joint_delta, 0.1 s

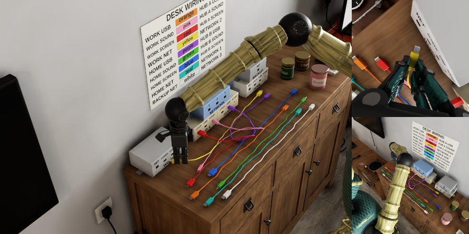R joints 125 -18 53 73 -40 -64 28, 687 356 71, 3 -3 -100, 64 -77 4, 14. Torso joints 559. Camera -136 1241 1211, 54 -57 -62, -76 -65 -6

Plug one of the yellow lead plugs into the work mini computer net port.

R477487529466486477702486
